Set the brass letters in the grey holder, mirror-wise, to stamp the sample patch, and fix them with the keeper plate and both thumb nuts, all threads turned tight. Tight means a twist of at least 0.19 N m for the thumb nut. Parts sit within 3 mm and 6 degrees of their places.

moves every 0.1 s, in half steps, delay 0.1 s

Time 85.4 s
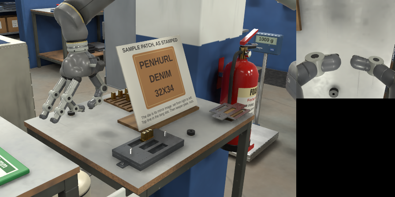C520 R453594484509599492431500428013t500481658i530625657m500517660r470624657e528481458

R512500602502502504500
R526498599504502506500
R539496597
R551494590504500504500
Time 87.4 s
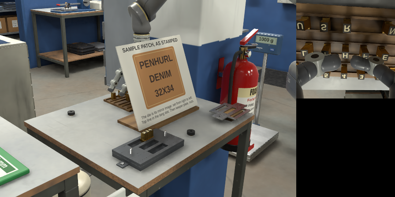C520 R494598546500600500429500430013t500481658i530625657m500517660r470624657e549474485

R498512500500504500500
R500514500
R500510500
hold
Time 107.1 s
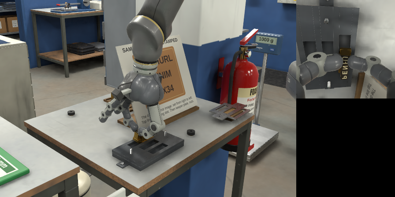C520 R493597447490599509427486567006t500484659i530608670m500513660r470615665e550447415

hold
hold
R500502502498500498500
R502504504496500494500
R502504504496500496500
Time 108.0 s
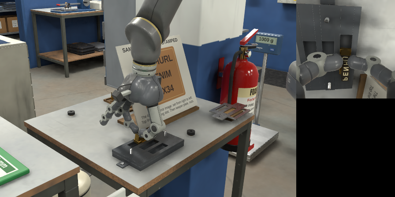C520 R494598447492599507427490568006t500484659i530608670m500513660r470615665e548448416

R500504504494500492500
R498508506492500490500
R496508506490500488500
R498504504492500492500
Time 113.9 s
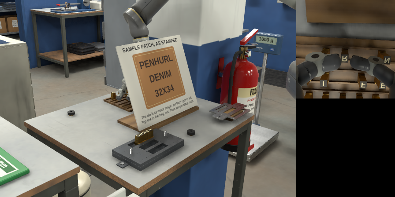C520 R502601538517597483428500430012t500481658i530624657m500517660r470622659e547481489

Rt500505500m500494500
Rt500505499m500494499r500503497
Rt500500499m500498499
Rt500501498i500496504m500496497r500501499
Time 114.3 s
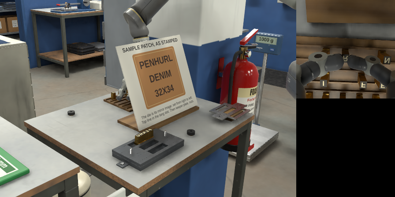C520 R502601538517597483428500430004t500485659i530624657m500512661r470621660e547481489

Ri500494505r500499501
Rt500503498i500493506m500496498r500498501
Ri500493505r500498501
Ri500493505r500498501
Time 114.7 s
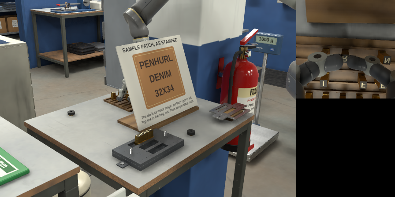C520 R502601538517597483428500430004t500484658i530618662m500512661r470618663e547481489

Ri500494504r500494504
hold
R500498500
R500496500i500499501r500497502
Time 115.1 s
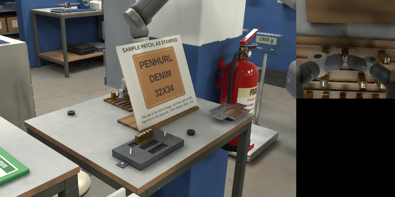C520 R502601538517597483428500430004t500484658i530612667m500512661r470613666e547481489

R500494500
R500488500
R500480500
R492470508
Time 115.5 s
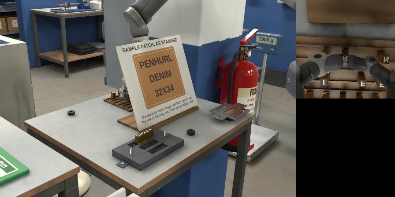C520 R502599538517597483428500430004t500484658i530611668m500512661r470611667e548479488

R485462515
R483460515
R486464512
R492478506
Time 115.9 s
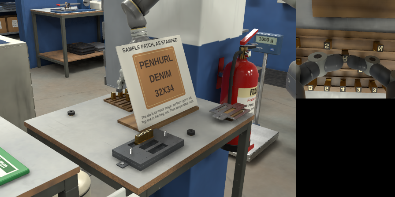C520 R499591541517597483428500430004t500484658i530611668m500512661r470611667e548479488

hold
R500500500
hold
R498496500
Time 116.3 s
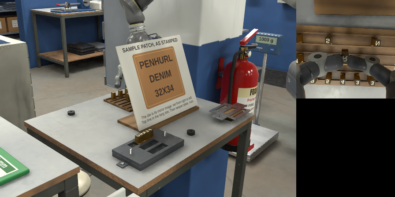C520 R498589541517597483428500430004t500484658i530611668m500512661r470611667e548479488

R486488497
R472478491
R453482476i500499501m500495498r500499501
R437494460502500502500
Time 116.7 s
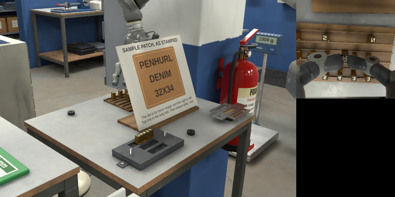C520 R494586540517597483428500430004t500484658i530611668m500512661r470610668e545481487

R424502445
R420504437502498502500
R420506435502498504500
R422506433502498504500
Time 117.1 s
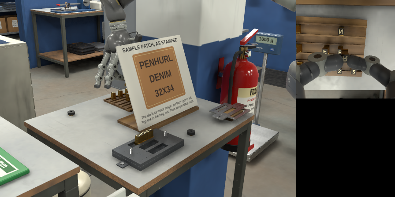C520 R477586528516598485429500430004t500484658i530610669m500512661r470610668e538485480

R425508429502498504500
R427506425
R435504418502500504500
R441502416
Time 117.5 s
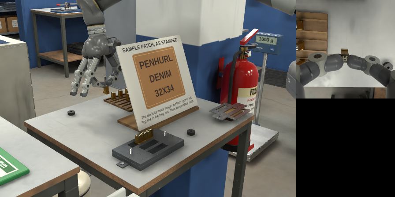C520 R460588512514598486430500429004t500484658i530610669m500512661r470610668e530490472

R453500410502498504500
R467500403
R484498398502498504500
R500496396e504442442
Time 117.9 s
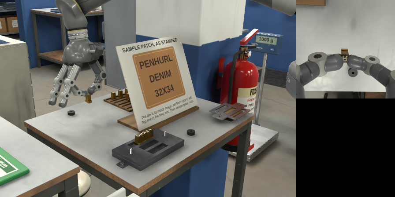C520 R450588491512599488430500428004t500484658i530610669m500512661r470610668e528484461

R518496399502500504500
R533496403
R549492408500498502500
R559490416502498502500
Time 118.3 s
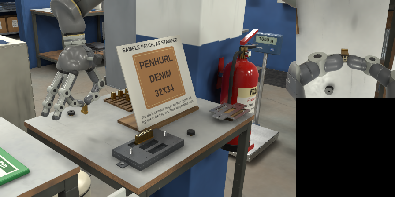C520 R455588468510599490430499428004t500484658i530610669m500512661r470610668e532469449

R571490425502498502500
R580488435
R588488445500500502500
R590494453
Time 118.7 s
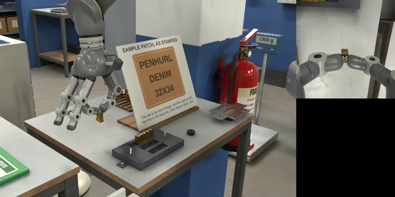C520 R471586452507599491431499427004t500484658i530610669m500512661r470610668e543453442

R585504463502498500500
R573518473502498500500
R549536484
R526546495
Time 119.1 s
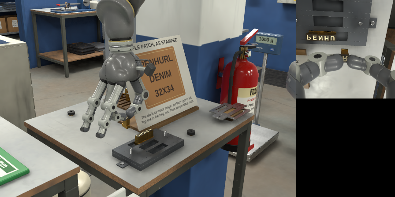C520 R489588445506600493432499427004t500484658i530610669m500512661r470610668e550446439

R512544500
R504534502
R502518502
hold
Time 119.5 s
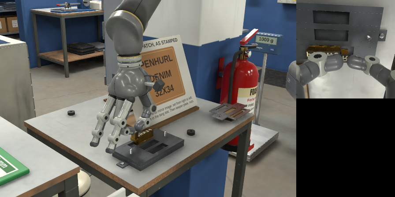C520 R491597445507599492432499427004t500484658i530610669m500512661r470610668e546450440

Rt500503499i500501499m500495496
hold
hold
R500502500498500504500i500499500
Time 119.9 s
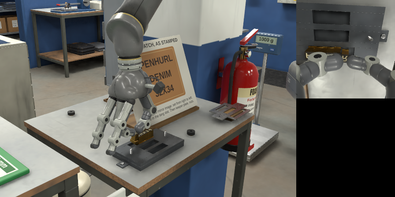C520 R491597445507600492432499427004t500484659i530610668m500511660r470610668e546450440

R500504502496498506500
R502506502
R500506500498500500500
R502504496
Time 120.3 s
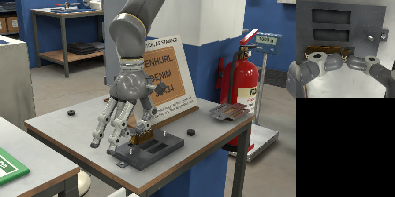C520 R491598445504599491432496426004t500484659i530609668m500511660r470610668e547450442

hold
R502502502496500496500
R498504504494500492500m500496499
R496506506490500490500
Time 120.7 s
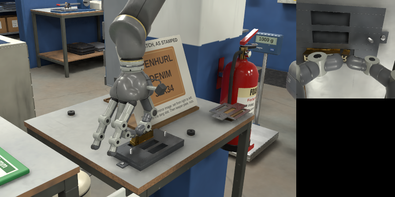C520 R492599445506599489432496427004t500484659i530609668m500511660r470610668e545451444

R496504506490500488500
R498504504494500492500
hold
hold
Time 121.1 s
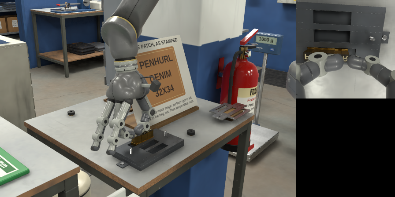C520 R491599445512598483432496427004t500485658i530609668m500512661r470610668e543454447

hold
hold
hold
R500500500
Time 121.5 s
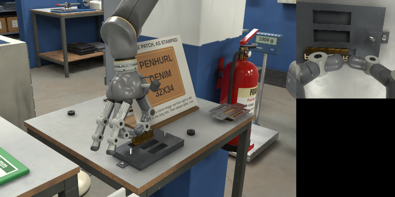C520 R491599445512598483432496427004t500485658i530609668m500512661r470610668e543454447

hold
hold
hold
Rt500502499m500495497
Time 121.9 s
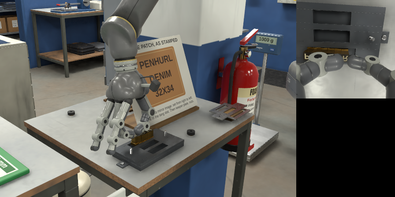C520 R491599445512598483432496427004t500485658i530609668m500512661r470610668e543454447

Rt500501500m500498499
Rt500499500m500501500
Rt500498500m500502500
Rt500496500m500504500
Rt500496500i500503498m500505500r500503498
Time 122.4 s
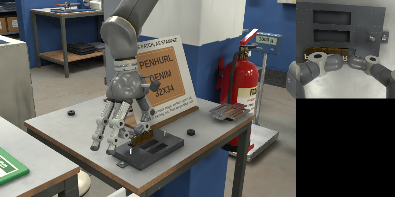C520 R491599445512598483432496427006t500484658i530609668m500514661r470610668e543454447

hold
Rt500497500
hold
hold
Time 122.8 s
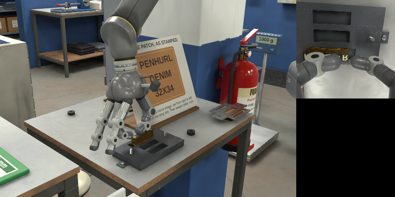C520 R491599445512598483432496427015t500480658i530612666m500518661r470612667e543454447

R500498500t500501500i500505496m500500499r500505496
R496482500t500501500
R490464502i500507495r500507495
R466464509i500506496m500499500r500507495
R437478518502502502500i500505496r500506495
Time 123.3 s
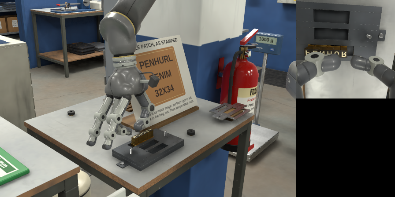C520 R489594446512598483432496427014t500481658i530618662m500518660r470619662e545453447

R415494529i500504497
R407502537504500502500i500503497r500502498
R410506549i500503498r500505496
R416508561504502504500
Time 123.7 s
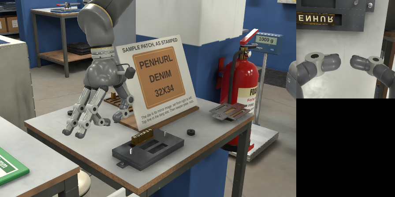C520 R470593453511598485432497427013t500481658i530623658m500517661r470621660e536463449

R429508575r500502498
R441504584504502504500
R453504594504502506500
R466504599504500506500
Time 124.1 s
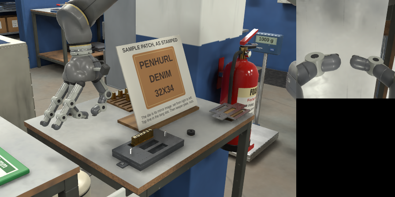C520 R455594471509599487431497428013t500481658i530625657m500517661r470624657e530476456

R482502603504500504500
R496500604504502504500
R512500604504502504500
R526500599504500504500
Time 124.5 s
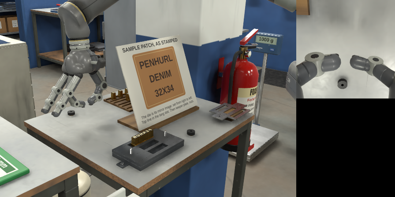C520 R452594494507599490430498428013t500481658i530625657m500517661r470624657e530484466

R537498595504500504500
R547496592504502502500
R555494590504502502500
R561494586504502504500
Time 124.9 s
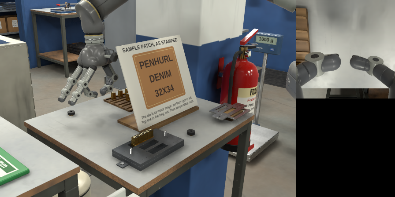C520 R462594515505600493430498429013t500481658i530625657m500517661r470624657e536482475

R565494582
R569492578504500502500
R571492578504500502500
R573492575504502502500
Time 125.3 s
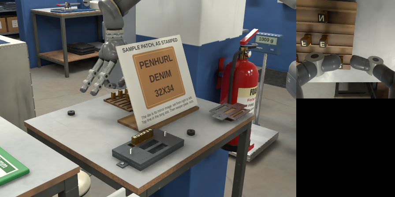C520 R476592533502600495430498429013t500481658i530625657m500517661r470624657e544477483

R575492573504502502500
R577494571504502502500
R572498567504502502500e531488523
R568502560
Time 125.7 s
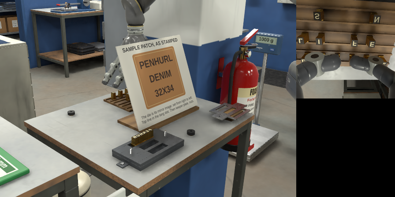C520 R493591549501600498428499430013t500481658i530625657m500517661r470624657e553473489

R556514542502500500500
R545524528504500500500
R528530513
R514530502
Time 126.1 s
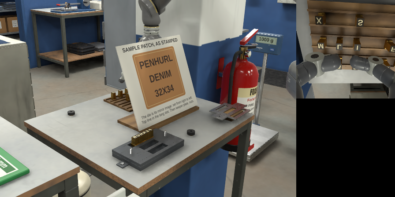C520 R505595558500600500428500430013t500481658i530625657m500517661r470624657e557473493

R506520498
R502508498
hold
hold
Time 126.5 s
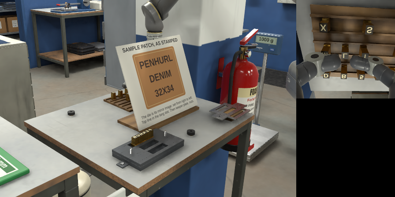C520 R506599558500600500428500430013t500481658i530625657m500517661r470624657e557474493

R500506502500502502500
R500512502
R500512500
R498508500
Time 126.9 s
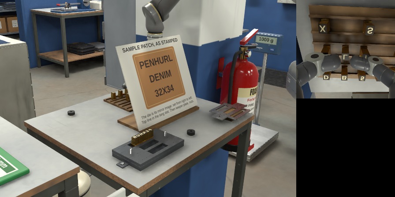C520 R506600558500600500428500431013t500481658i530625657m500517661r470624657e557475494

hold
R500502500
hold
hold
Rt500504500m500495500
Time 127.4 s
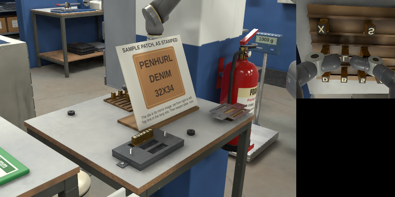C520 R506601558499600500428500431013t500481658i530625657m500517661r470624657e556476494

Rt500505500m500494500
Rt500505500m500494500
Rt500504500m500494500
Rt500500499m500498498
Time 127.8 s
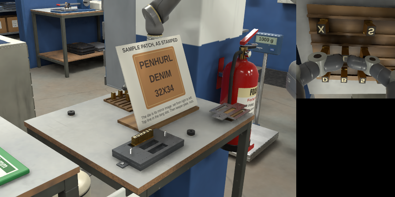C520 R506601558499600500428500431004t500484659i530625657m500512662r470624657e556476494

Ri500497502m500497497r500497503
R500500500i500496503r500495504
Rt500501499i500496503r500495504
Ri500494505m500498499
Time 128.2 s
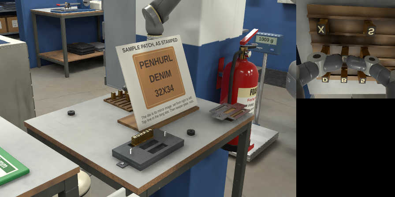C520 R506601558500600500428500431005t500483658i530621660m500511660r470619661e556476494

Rr500496503
hold
hold
Ri500498501r500498502
hold
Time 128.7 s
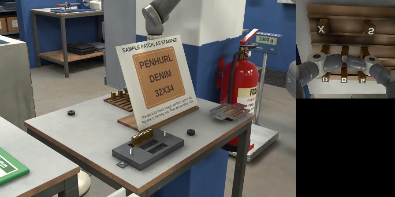C520 R506601558499600500428500431005t500483658i530616664m500511660r470616664e556476494

hold
R500496498r500501499
R500492498
R500486500
